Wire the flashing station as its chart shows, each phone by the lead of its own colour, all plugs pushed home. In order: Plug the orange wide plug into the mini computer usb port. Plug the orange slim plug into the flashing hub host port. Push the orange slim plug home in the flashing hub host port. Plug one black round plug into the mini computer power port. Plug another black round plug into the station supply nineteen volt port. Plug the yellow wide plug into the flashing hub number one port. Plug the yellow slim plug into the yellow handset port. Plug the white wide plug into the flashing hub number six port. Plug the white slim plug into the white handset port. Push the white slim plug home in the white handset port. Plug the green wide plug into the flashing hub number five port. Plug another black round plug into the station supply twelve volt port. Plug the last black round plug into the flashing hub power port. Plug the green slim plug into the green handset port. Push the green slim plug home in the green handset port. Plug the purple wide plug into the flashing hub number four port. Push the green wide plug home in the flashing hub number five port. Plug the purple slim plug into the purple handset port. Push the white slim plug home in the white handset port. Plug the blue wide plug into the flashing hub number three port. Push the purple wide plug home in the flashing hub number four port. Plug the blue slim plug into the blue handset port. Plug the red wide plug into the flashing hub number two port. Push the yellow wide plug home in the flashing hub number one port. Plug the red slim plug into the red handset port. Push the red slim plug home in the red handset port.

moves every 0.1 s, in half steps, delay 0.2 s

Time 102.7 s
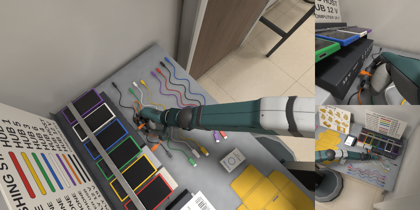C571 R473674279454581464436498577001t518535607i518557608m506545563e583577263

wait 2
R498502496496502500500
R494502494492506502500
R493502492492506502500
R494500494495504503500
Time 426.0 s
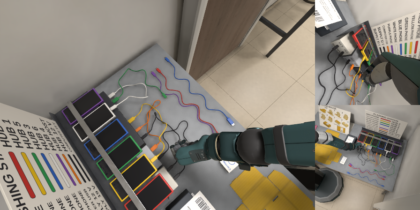C571 R509637258475587543413500451000t515542624i517554625m506544568e592515249

B538500500
B547500499
Rt501503498i501498499 B556500500
B562500500
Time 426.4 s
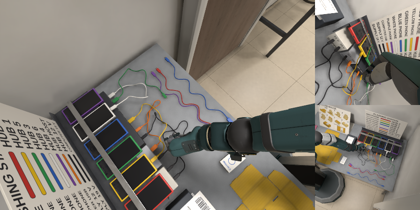C571 R503637265475586544413500451000t515542624i517554625m506544568e586515256

B568500500
B570500499
B571500500
B571500500
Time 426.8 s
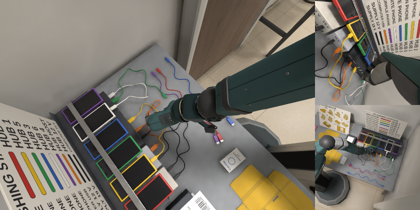C571 R489637281475586544413500451000t515543623i517554625m506544568e570515275

B568500500
Rt500499501i500499501m500500507 B563500500
B556500500
Rt500496500i499500500 B549500500
